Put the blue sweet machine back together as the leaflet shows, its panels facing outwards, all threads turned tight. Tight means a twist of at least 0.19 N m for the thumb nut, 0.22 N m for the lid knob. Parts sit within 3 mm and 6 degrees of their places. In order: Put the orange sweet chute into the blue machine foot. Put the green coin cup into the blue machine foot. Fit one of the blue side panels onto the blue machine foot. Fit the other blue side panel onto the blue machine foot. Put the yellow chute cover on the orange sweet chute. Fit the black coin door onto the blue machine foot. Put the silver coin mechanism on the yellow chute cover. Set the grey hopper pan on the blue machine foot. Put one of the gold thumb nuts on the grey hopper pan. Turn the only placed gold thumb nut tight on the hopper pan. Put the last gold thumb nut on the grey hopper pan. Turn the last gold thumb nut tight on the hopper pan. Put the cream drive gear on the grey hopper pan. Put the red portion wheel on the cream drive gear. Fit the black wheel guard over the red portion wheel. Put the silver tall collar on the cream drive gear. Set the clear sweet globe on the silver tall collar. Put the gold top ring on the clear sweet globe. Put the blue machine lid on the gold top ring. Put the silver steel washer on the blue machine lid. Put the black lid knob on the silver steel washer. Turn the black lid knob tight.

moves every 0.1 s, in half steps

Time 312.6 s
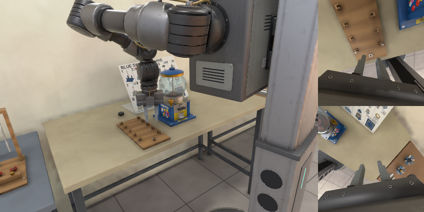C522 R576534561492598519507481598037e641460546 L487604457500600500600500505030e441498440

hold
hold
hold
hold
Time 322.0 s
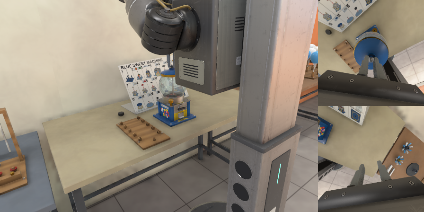C522 R592534570497598521524481595037e653460544 L513558512500600500598500479015e465465480

L500508500
hold
hold
L500504500500500500510
hold
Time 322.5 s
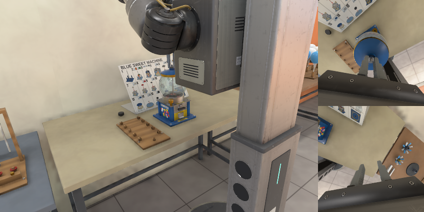C522 R592534570497598521524481595037e653460544 L513559512500600500598501479015e465466480

hold
hold
hold
hold
L501482498500500500526
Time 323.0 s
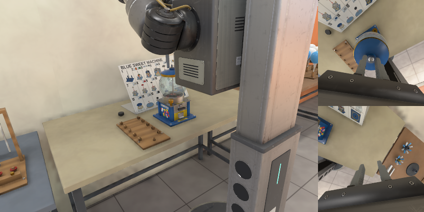C522 R592534570497598521524481595037e653460544 L513559512500600500598501479025e465466480

L499460497500498500500
L496442500500488500500
L491440500500476500500
L480444503500468500500
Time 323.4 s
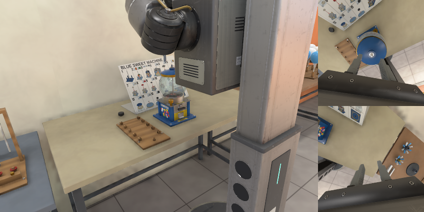C522 R592534570497598521524481595037e653460544 L512549512500600500599500487051e465460477

L469452506500464500500
L455460512500460500500e481478472
L444472515500456500500e476486473
L429484518500452500500e472490476
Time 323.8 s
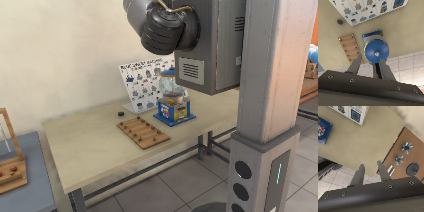C522 R592534570497598520524481595037e653460544 L504541514500600500599500514051e461456471

L422496519500448500500e472490476
L409510521500442500500e466502479
L402524522500436500500e458520484
L398540520500432500500e450538491
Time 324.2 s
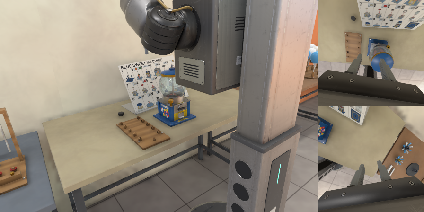C522 R592534570497598521524481595037e653460544 L487541519500600500587500550051e454457467

L399552518500430500500e450546496
L404564514500430500500
L410572511500430500500
L418580506501428503500
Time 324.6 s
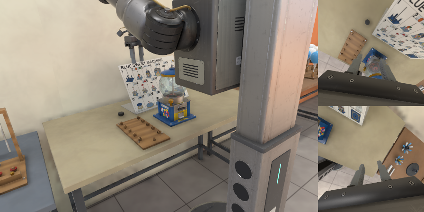C522 R592534570497598521524481595037e653460544 L468553522501600500553500585051e444467467

L423586504501428503500
L429590501502430501500
L433596498500430500500
L439600499500430500500
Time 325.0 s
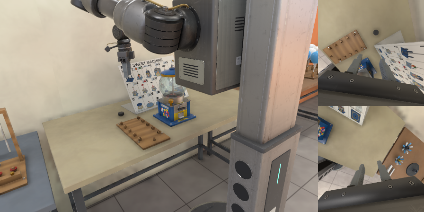C522 R592534570497598521524481595037e653460544 L454570522500600500507500600051e436481467

L444600499500430500500e476572503
L447602501502428501500
L449602502502428501500
L452602506502430501500
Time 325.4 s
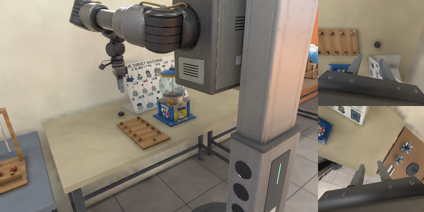C522 R592534570497598521524481595037e653460544 L443590522500600500459500591051e431497467

L453596507500436500500
L462578507500448500500
L474554506502462501500
L486530504501478503500
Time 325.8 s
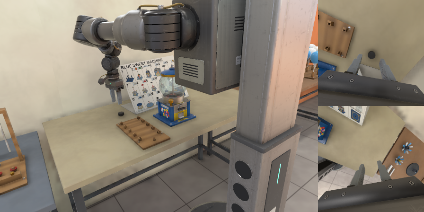C522 R592534570497598520524481595037e653460544 L435606524501600500429500570051e431510469

L494514499
L498504499500498500500
hold
hold
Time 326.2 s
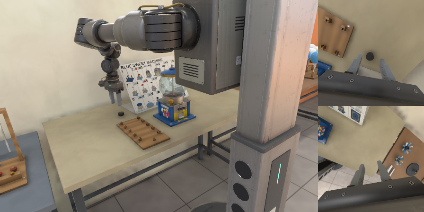C522 R592534570497598521524481595037e653460544 L435607524500600500426500567051e431511469

L500502500
hold
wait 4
L505520507
L511540513
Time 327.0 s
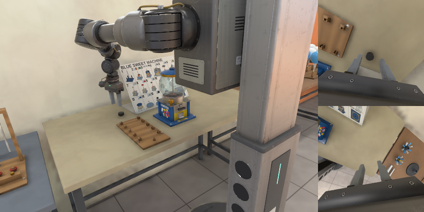C522 R592534570497598521524481595037e653460544 L435609525500600500426500567051e432512469

L517556518
L516560520
L512552516
L507544508
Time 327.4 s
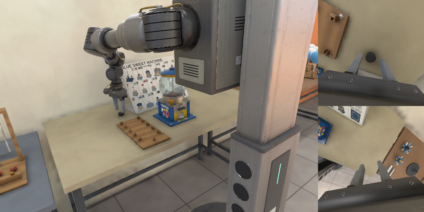C522 R592534570497598520524481595037e653460544 L438620528500600500426500567051e437520474

L504534505
L502530501
L501520498
L500510500
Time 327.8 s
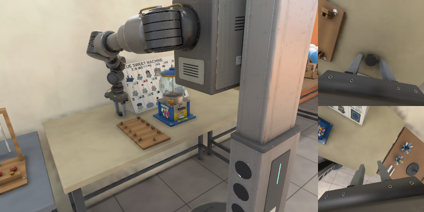C522 R592534570497598521524481595037e653460544 L438625528500600500426500567051e439524475

hold
hold
hold
L500502500500500500460
L500502500500500500460
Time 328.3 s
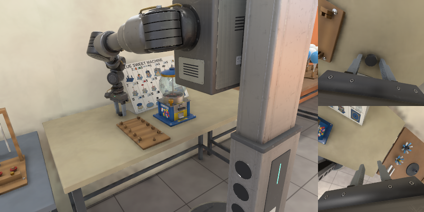C522 R592534570497598521524481595037e653460544 L438625528500600500426500567048e439525475

L500502500500500500460
L501500498500500500460
hold
hold
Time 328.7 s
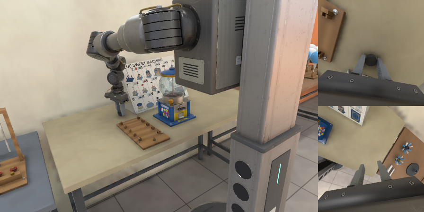C522 R592534570497598520524481595037e653460544 L438625528500600500426500567033e439524475

L500502500
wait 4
L503482499
L505458498
L516428495
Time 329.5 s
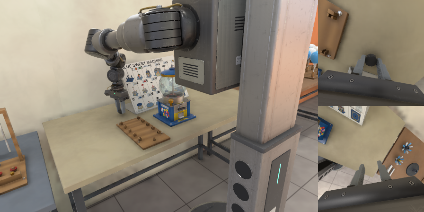C522 R592534570497598520524481595037e653460544 L439619528500600500426500567033e438522474

L529410488
L543396484
L551396477e480424482
L561400476e494416490
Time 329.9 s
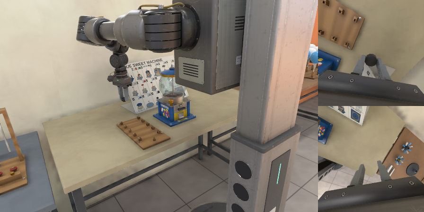C522 R592534570497598520524481595037e653460544 L448599525500600501426499567033e433509471

L569404478e505412496
L577408480e519408503
L582410483e526414507
L585416487e529426509
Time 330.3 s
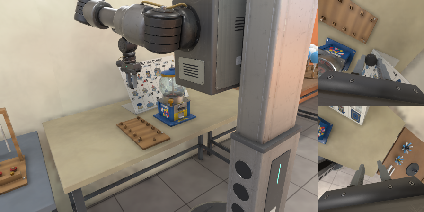C522 R592534570497598520524481595037e653460544 L462581521500600500426499567033e435492470

L587416490e541424513
L590418494e549424515
L590420498e553430515
L594422503e562426515
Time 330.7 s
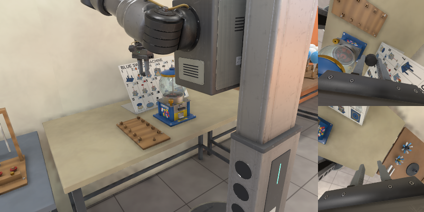C522 R592534570497598520524481595037e653460544 L480565520500600500426500567033e444477473

L593424505e568428516
L593434505e567444518
L593444505e563460518
L591458499
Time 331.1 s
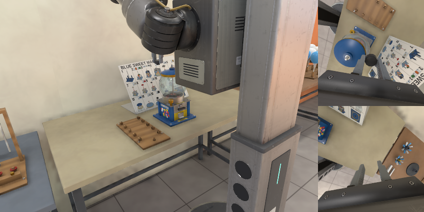C522 R592534570497598520524481595037e653460544 L498552521500600500426500567033e457466476

L582472492
L569486485
L554496484
L533502489
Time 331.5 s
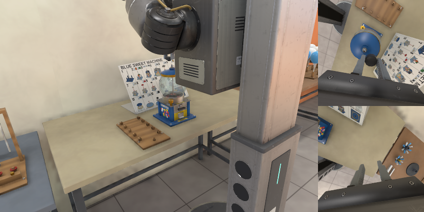C522 R592534570497598521524481595037e653460544 L511549518500600500426500567033e465463479

L514502494
L504502497
hold
hold
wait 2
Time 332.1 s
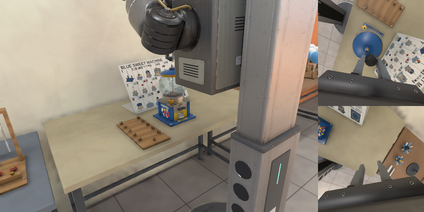C522 R592534570497598521524481595037e653460544 L512549518500600500426500567033e466463479

L502506488
L504510472
L504516471
L502518479
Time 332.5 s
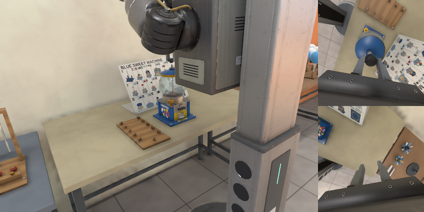C522 R592534570497598521524481595037e653460544 L513551514500600500426500567033e465464479

L501518489
L500516496
L500516500
L500514500
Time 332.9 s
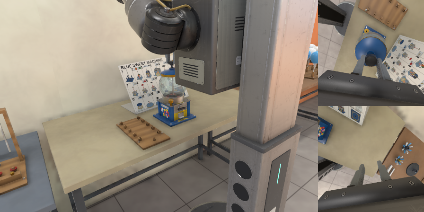C522 R592534570497598520524481595037e653460544 L513554513500600500426500567033e464466480

L500510500
hold
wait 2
L501506498
L499508497500506500500
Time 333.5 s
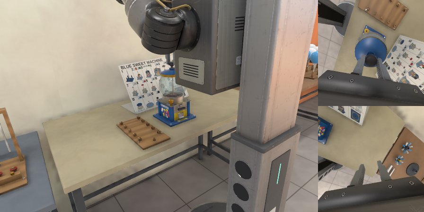C522 R592534570497598520524481595037e653460544 L513555513500600500426500567033e464467480

L498508499500544500500e505494498
L500504500500584500500e509484496
L500504500500612500500
L500504500500616500500
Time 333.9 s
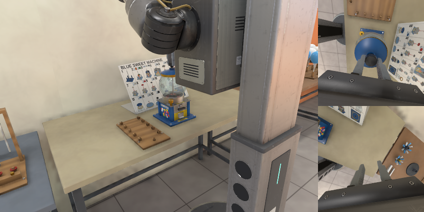C522 R592534570497598521524481595037e653460544 L513555513500600500463500593033e465465480

L500504500500618500500
L500504500500616500500e511482492
L500504500500618500500
L500504500500616500500
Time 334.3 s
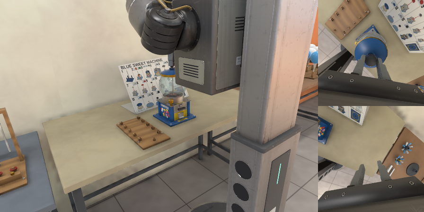C522 R592534570497598521524481595037e653460544 L513555513500600500541500591033e467461478

L500504500500616500500e513482493
L500504500500616500500
L500504500500618500500
L500504500500616500500
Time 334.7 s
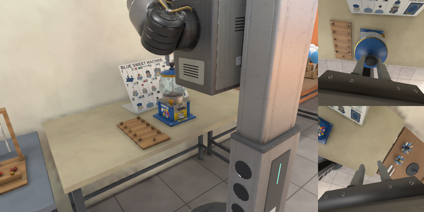C522 R592534570497598521524481595037e653460544 L513555513500600500594500535033e469458477

L500504500500614500500e514480494
L500504500500616500500
L500504500500618500500
L500504500500616500500
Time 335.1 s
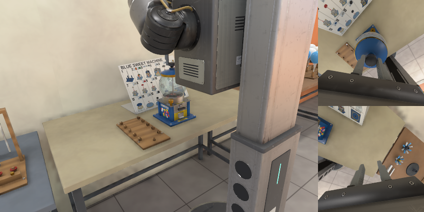C522 R592534570497598521524481595037e653460544 L513556513500600500591500459033e472455476

L500504500500618500500e518482492
L500504500500618500500
L500504500500618500500
L500504500500616500500
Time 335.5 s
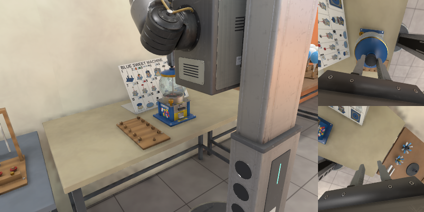C522 R592534570497598521524481595037e653460544 L513556513500600500534500406033e475451474

L500504500500614500500e520484493
L500504500500616500500
L500504500500616500500
L500504500500616500500
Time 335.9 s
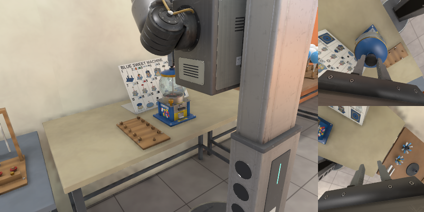C522 R592534570497598521524481595037e653460544 L513556513500600500458500409033e478448473

L500504500500616500500e523484494
L500504500500608500500
L500502500500572500500
L500502500500532500500
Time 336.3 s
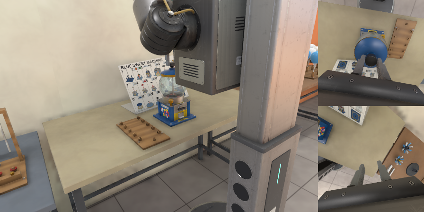C522 R592534570497598521524481595037e653460544 L513556513500600500410500457033e482446472

hold
hold
hold
L500502500500500500510
L500502500500500500505
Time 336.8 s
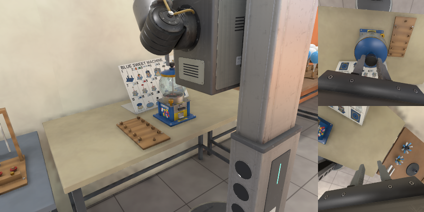C522 R592534570497598521524481595037e653460544 L513556513500600500408500460033e482446472

hold
hold
L498504499500476500500
L498504499500434500500
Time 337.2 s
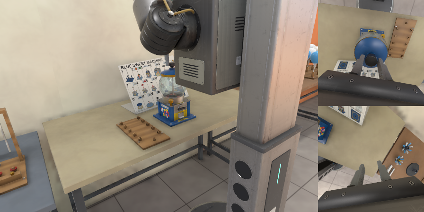C522 R592534570497598521524481595037e653460544 L513556513500600500413500451038e482446472

L500502500500400500500
L500502500500386500500e484512505
L501504498500386500500
L501504498500386500500
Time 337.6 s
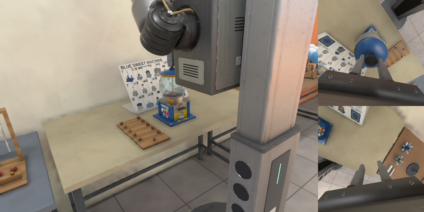C522 R592534570497598520524481595037e653460544 L513556513500600500470500404038e478449473

L501502498500384500500
L498502499500386500500
L497502501500386500500e486512506
L500502500500384500500
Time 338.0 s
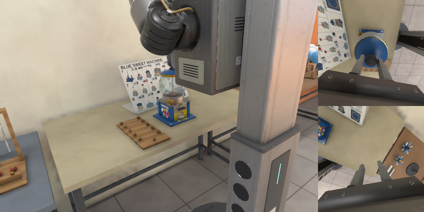C522 R592534570497598521524481595037e653460544 L513556513500600500546500411038e474452475

L502500501500384500500
L501502498500384500500
L500502500500386500500e488514505
L500502500500386500500
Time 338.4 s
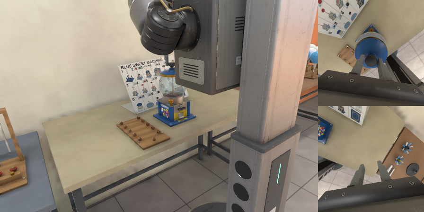C522 R592534570497598520524481595037e653460544 L513556513500600500595500470038e471455476

L500502500500384500500
L500502500500386500500
L500502500500386500500
L500502500500386500500e494512506
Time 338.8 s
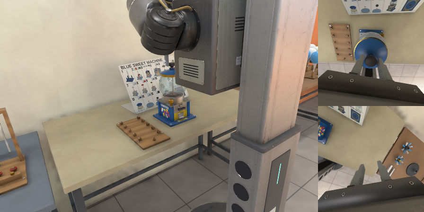C522 R592534570497598521524481595037e653460544 L513556513501600500589499546038e468459477

L498502499499384502500
L501502498499386502500
L501502498500386500500
L500502500500386500500
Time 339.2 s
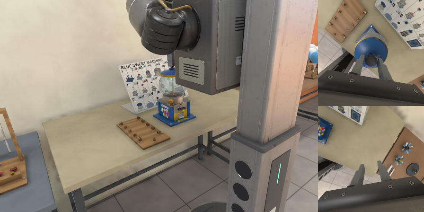C522 R592534570497598521524481595037e653460544 L513556513500600500531500595038e467462479

L498502499500384500500e491514504
L500502500500384500500
L500502500500384500500
L500502500500386500500
